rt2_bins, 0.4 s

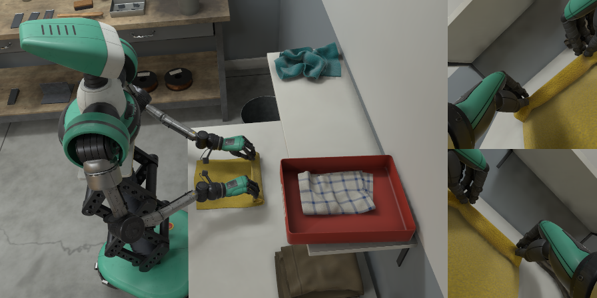R 505 -101 835, 65 4 -76, 74 19 64, 1, tips 16 37 126, 21 52 126, 4 53 128, -12 47 121, -27 49 109. L 514 74 836, 65 -8 -76, -73 20 -65, 0, tips 16 -40 125, 22 -54 127, 3 -52 126, -12 -47 121, -27 -49 109. Base. Camera 393 -1133 2241, 1 67 -74, 100 -7 -6

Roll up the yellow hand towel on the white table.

0 121 128 124 128 119 129 255 128 128 128 128 128 128 128 128 128 128 128 128 128 128 128 121 128 123 128 117 127 255 128 128 128 128 128 128 128 128 128 128 128 128 128 128 128 128 128 128
